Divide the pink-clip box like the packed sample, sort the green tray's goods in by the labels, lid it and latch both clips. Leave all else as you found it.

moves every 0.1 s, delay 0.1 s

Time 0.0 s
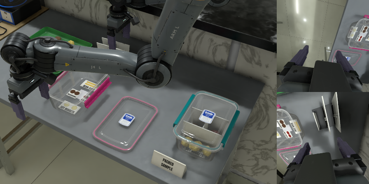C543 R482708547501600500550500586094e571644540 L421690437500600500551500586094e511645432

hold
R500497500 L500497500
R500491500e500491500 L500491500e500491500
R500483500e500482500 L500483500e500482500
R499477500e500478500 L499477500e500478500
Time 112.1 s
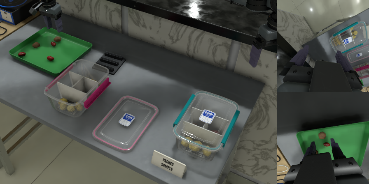C543 R402728602503600504588499452052e370615541 L604672473500600500406500466094e538626534

R500503500500500500500
R500500500
hold
R500501499501500500497
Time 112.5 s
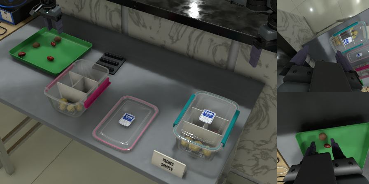C543 R401729602503600504588499452052e372615543 L604672473500600500406500466094e538626534

R501507501
R501515502501500500500
R501521503501500500497
R501524502
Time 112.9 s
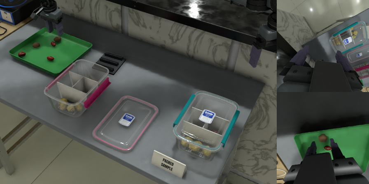C543 R402734602503600506588500452046e374616544 L604672473500600500406500466094e538626534

R501521502501500500497
R501515502
R499508501500500500497
hold
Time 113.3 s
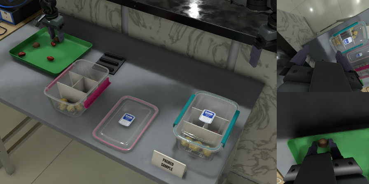C543 R402742603504600506588500452040e384617549 L604672473500600500406500466094e538626534

R500500500500500500497
R500500499
R500500499500500500497
hold
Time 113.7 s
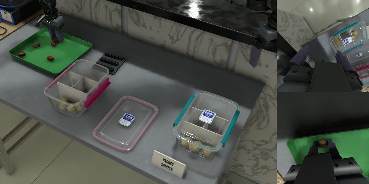C543 R402742603504600506588500452035e386617549 L604672473500600500406500466094e538626534

R500500500500500500497
hold
hold
R500500501500500500497
hold
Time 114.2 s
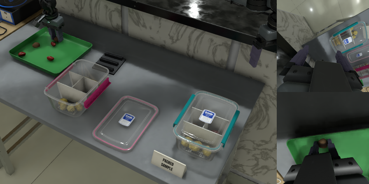C543 R402742603504600506588500452033e385617549 L604672473500600500406500466094e538626534

hold
hold
R500492499
R500482498
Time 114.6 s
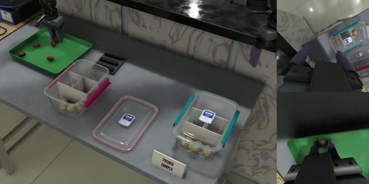C543 R402742603504600506588500452033e386617549 L604672473500600500406500466094e538626534

R498468495500501500500
R500458491500503500500e459496475
R505459477499510501500e462495471
R511467461499518501500
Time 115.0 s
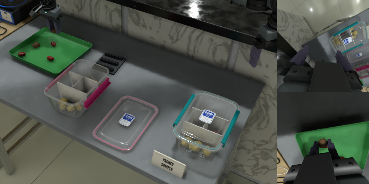C543 R402727600503600506586500449033e371615541 L604672473500600500406500466094e538626534

R516477449499523501500
R518486444499526502500
R519490442499528502500
R519491442499529501500
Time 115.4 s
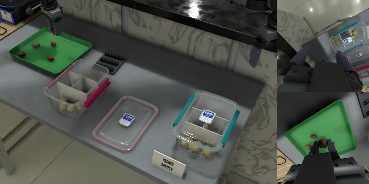C543 R409718578502600504562502422033e358613529 L604672473500600500406500466094e538626534

R519492442499528501500
R519493442500528501500
R519494442500528501500
R519495443499528501500
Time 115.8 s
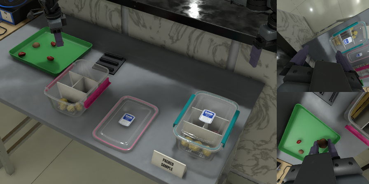C543 R418714553502600503524502403033e351610522 L604672473500600500406500466094e538626534

R519496444499528501500
R519497443499528501500
R518498442499528501500
R519500444499527501500
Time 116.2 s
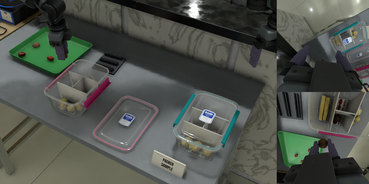C543 R426712527501600501481501402033e350609521 L604672473500600500406500466094e538626534

R515512456500522501500
R510525470500515500500
R504534485500508500500
R501538494
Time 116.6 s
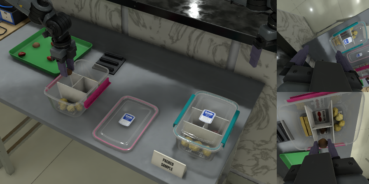C543 R432719511500600500453501412033e358613527 L604672473500600500406500466094e538626534

R501537499
R501533501
R500526500
R499518500500500500505
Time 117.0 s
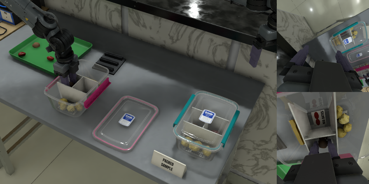C543 R432735510500600500452500412033e367619527 L604672473500600500406500466094e538626534

R500509500
hold
R500500500
hold
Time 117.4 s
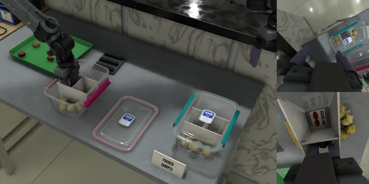C543 R432739510500600500452500412034e370620527 L604672473500600500406500466094e538626534

hold
hold
hold
R500491500
R500481500
